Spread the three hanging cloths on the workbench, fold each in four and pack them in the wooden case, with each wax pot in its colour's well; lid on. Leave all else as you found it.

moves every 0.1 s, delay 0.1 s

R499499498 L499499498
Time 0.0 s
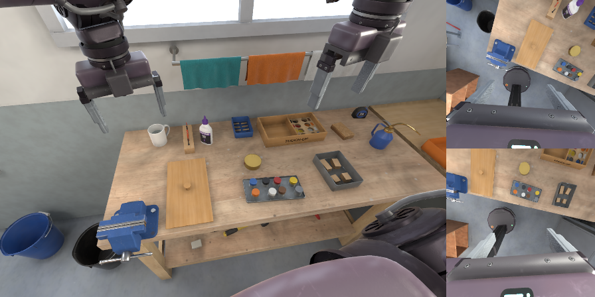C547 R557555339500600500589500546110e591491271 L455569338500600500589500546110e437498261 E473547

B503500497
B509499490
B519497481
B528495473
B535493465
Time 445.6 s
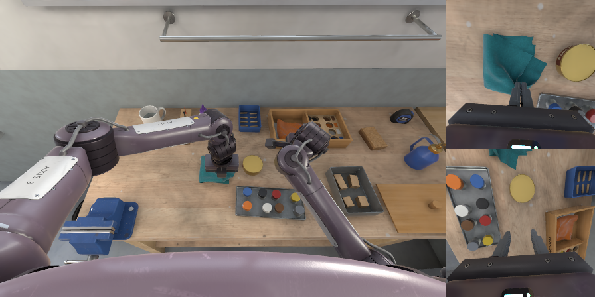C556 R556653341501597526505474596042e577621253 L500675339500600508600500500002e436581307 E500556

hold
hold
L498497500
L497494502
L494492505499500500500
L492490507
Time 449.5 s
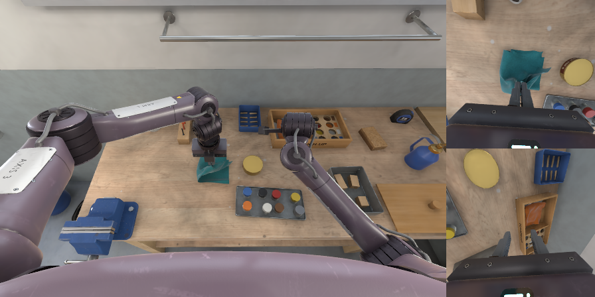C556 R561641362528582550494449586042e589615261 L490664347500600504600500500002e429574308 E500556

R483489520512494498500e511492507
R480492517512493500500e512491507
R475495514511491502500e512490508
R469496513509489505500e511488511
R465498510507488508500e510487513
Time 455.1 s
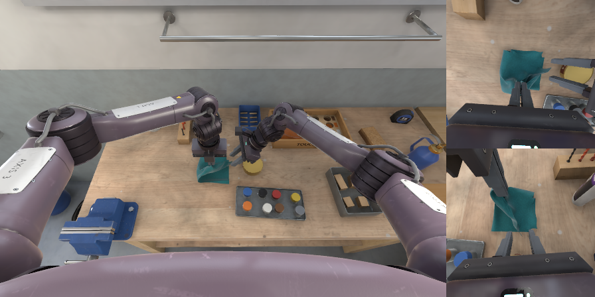C556 R510674355444583495491500600034e582592296 L490664346500600504600500500002e429574308 E500556

R493508498
R492510498
R493508499
R496505499
R497502498
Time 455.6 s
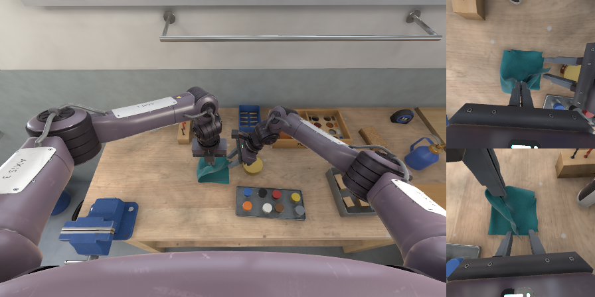C556 R507679355444583495491500600034e577593297 L490664346500600504600500500002e429574308 E500556

hold
hold
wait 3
R501499498
hold
hold
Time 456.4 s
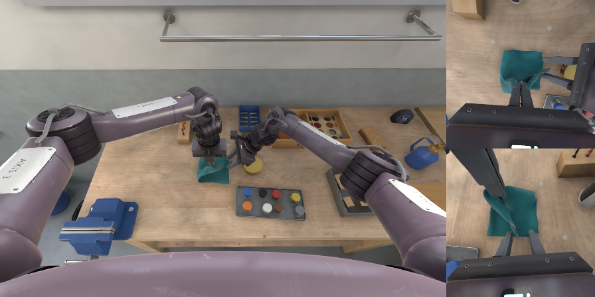C556 R507680355444583495491500600034e578594297 L490664346500600504600500500002e429574308 E500556

hold
R500499499500500500495
hold
hold
hold
R500499498500500500495
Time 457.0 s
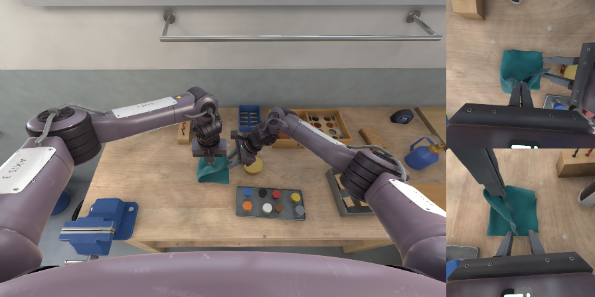C556 R507680355444583495491500600029e577593297 L490664346500600504600500500002e429574308 E500556

hold
R500499498500500500495
hold
R499499498500500500495
hold
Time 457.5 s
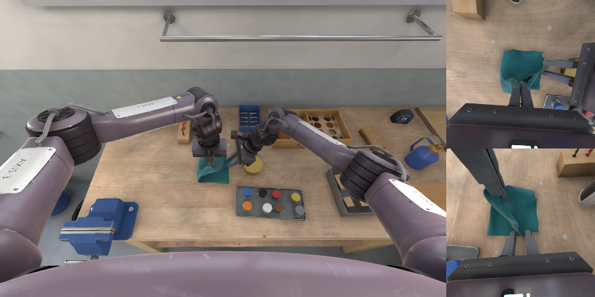C556 R507680355444583495491500600014e577594297 L490664346500600504600500500002e429574308 E500556

R500498498500500500496
hold
R500499499500500500497
hold
R499499498500500500497
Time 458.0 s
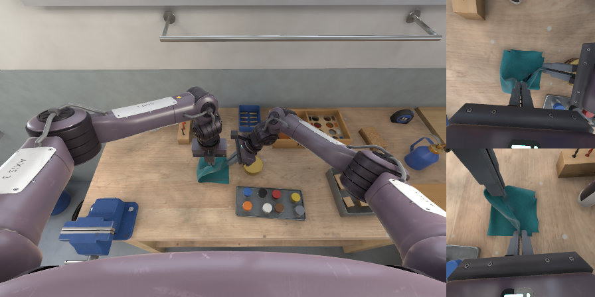C556 R507679355444583495491500600004e577593297 L490664346500600504600500500002e429574308 E500556

R500499498
hold
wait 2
R500499498501500500505
hold
hold
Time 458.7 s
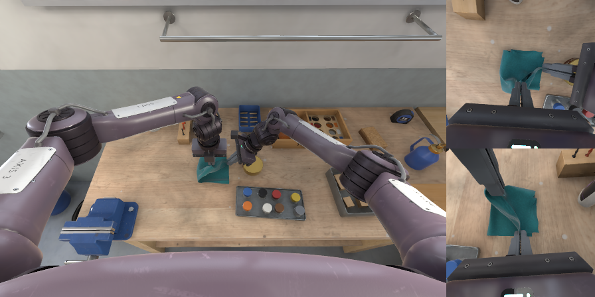C556 R507680355444583495491500600002e578594297 L490664346500600504600500500002e429574308 E500556

hold
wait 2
R498498501 L500500497501500500500
R497496504 L501501494503500500500
R496495506500500499500 L502502492506500500500
R496494508 L503503491508500500500
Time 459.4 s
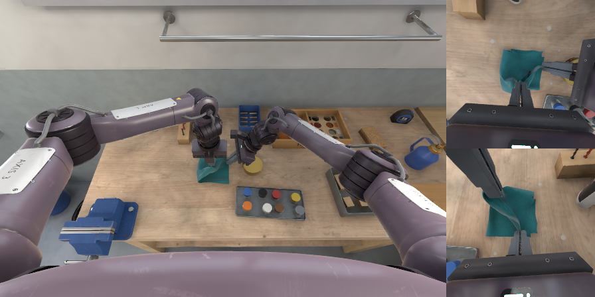C556 R506679357444583495491500600002e575592298 L491665345500600507600500500002e427575307 E500556

R496494508 L503503490509500500500
R496495507 L504504490509500500500
R496496506500501500500 L505506491508500500500
R497497506 L506507491506500501500
R498498505 L506508491505500501500
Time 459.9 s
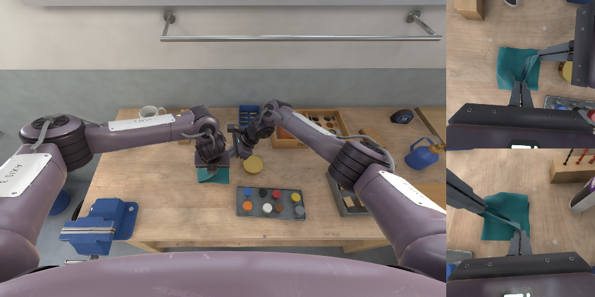C556 R504677361444583494491501600002e569590302 L493668342500597524600500500002e425578305 E500556

R497498504501501500505 L507508491505501500500
R498498504 L507509492505501500500
R498498503 L507509493504500500500
L507509493503500500500
R501500502 L507510494502501500500
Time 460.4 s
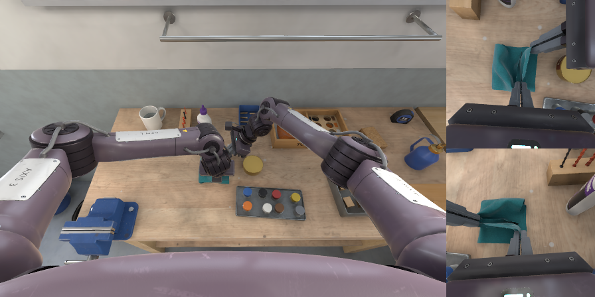C556 R502677362445583494491501600003e566589303 L497672340500594534600500501002e427582304 E500556

R502502502501501500505 L507511494502501500500
R502504501 L507511494
R502504501 L506510495500500500500
R501502501 L504507495
R500499501 L502504495
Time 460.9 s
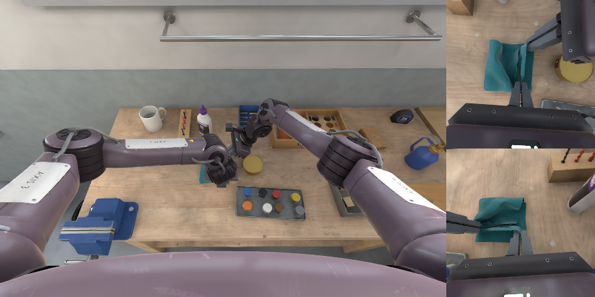C556 R503679362445583494490501600004e564589303 L500678339499593538600500501002e430584304 E500556

L501502496499501500500e502497502
R500498500501501500505
hold
L501500495
hold
hold
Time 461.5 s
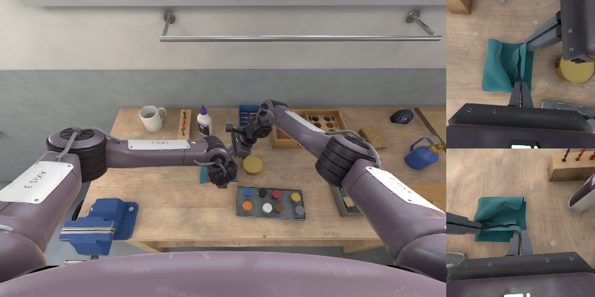C556 R503680362445583494490501600004e564589303 L500678339499592538600500501002e431584304 E500556

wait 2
R501499501 L502502495
R502500501 L504503495
R503500501501502501500 L506505495498501499500
R504500501 L507506495
R504500501 L506506495
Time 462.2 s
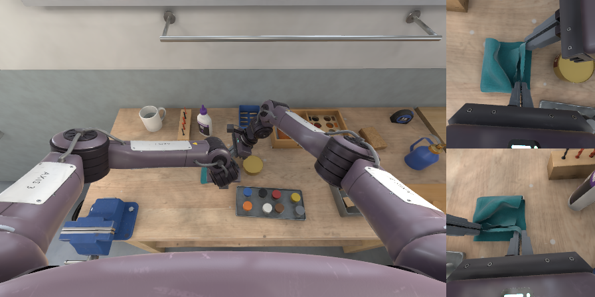C556 R504681363445583494491501600004e564589303 L502680339500593538600500501002e433585304 E500556

R503500502 L505505495
hold
R500497500
hold
hold
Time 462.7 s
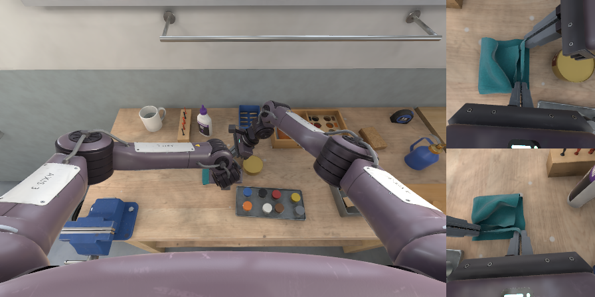C556 R505682363444583495491501600004e563589303 L504681339500593538600500500002e434586304 E500556

R500497499502501501516
hold
R501497502
R500497504
R500499503
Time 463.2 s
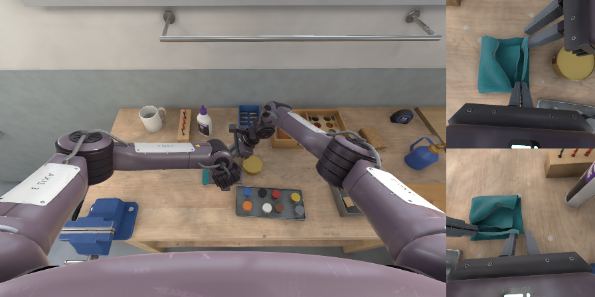C556 R505681365444583496492499600020e563589303 L504682338500593537600500500002e433586304 E500556

R500500503500501500500e479492506
R500501502e473492505
R502498504
R503494504
R504492503
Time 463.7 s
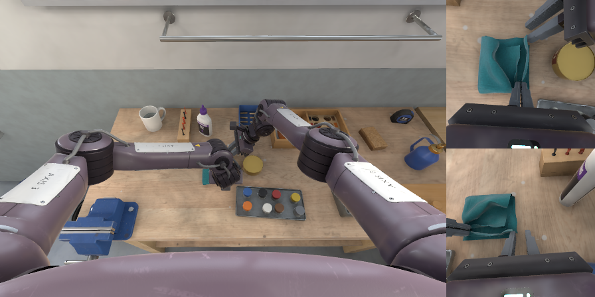C556 R506681369443582497492499600020e551584305 L504681338500593537600500500002e434586304 E500556

R507489498e515497502
R509484495e536499501
R511480491e547503497
R510478487e543505493
R505478485 L500499498
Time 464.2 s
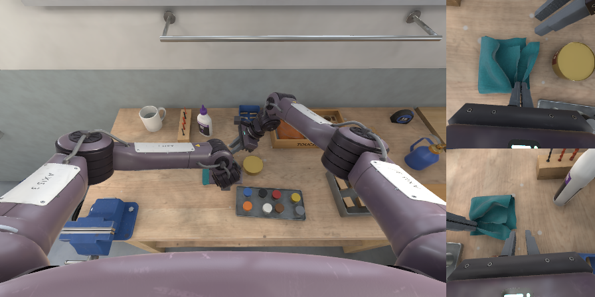C556 R511673367444583497493499600020e571585304 L503682338500593536600500500002e433586303 E500556

R499481484
R497489489
R497496495
hold
hold
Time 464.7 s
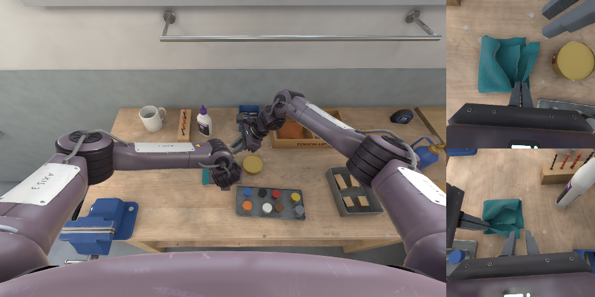C556 R511668364444583497493499600020e579586301 L504681338500593537600500500002e434586304 E500556

hold
L499498499500500500514
L499498500501500500500
L500499499500500500500
R500499498 L501499497498500500500
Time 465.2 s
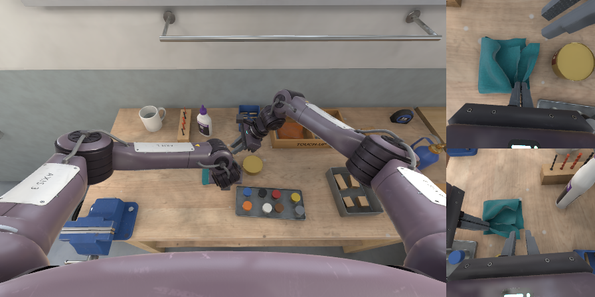C556 R511668364444583497493499600020e578586301 L504681338500593537600500500007e434586304 E500556

L503499495497500500500
L505498494496500500500
L506497494496500500500
L506497494496500500500
L505495495495500500500
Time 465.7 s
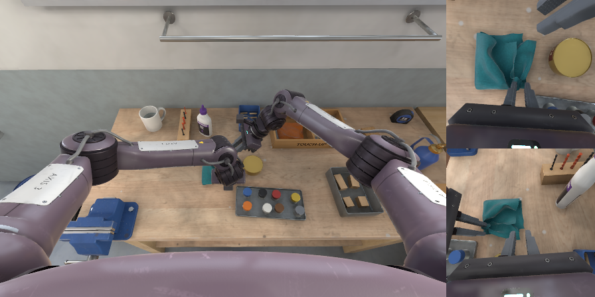C556 R511668364444582497492499600020e579586301 L506680336500595530600500500016e436586304 E500556

L503490497495500500500
L500484498496500500500
L497481500496500500500
L490483501
L483485503499500500500e488489504
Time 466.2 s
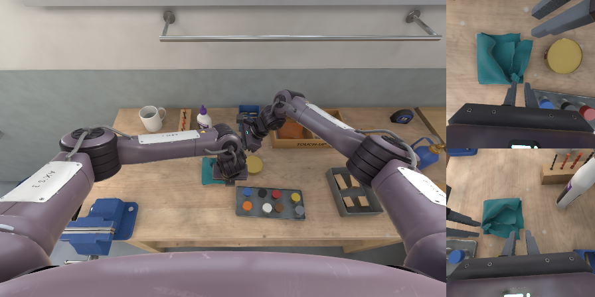C556 R511668364444582497493499600020e578586301 L506673335500597523600500500016e435584305 E500556

L475484505499500500500
L467482507499500500500
L462486508
L460490509
L459493508501500500500
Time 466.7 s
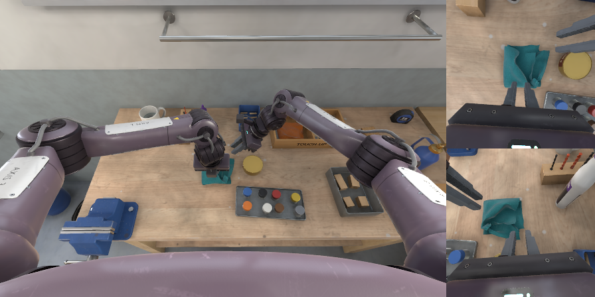C556 R511668364444582497492499600020e579586301 L488665340500598521600500500016e419578303 E500556

L459494508
L460496509502500500500e472489489
L460497510
L460498512504500501500
L462500513505500500500
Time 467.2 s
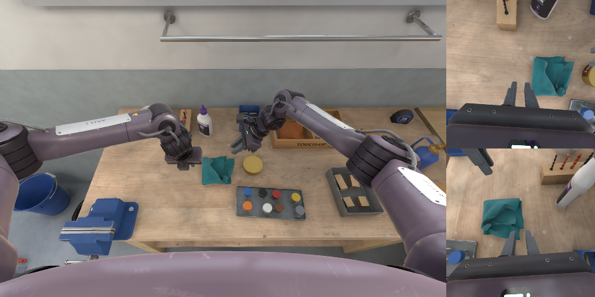C556 R511668364444583497493499600020e579586301 L466663346500597526600500500016e402573296 E500556

L469500510505500500500
L479499508504500500500
L490499504
hold
hold
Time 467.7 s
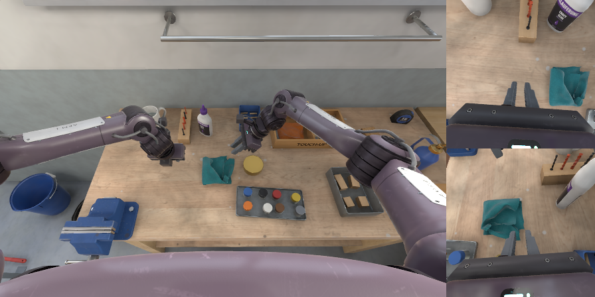C556 R511668364444583497493499600020e579586301 L456664350500595531600500500016e396571291 E500556

hold
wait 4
L501499499
hold
hold
R505495497501500498522 L509500500499500500505
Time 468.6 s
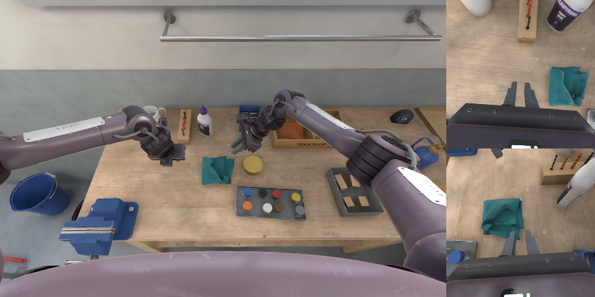C556 R511668364444583497493499600020e579586301 L456664350500595531600500500016e396571291 E500556

R511490495502501495500 L518501501497500500500
R519486494503501493500 L527502503496499500500e528504521
R525484492503501491500 L535504504495499501500e535504524
R528484490503501490500 L537505504494500501500
R528485488503501490500 L537506504493500500500
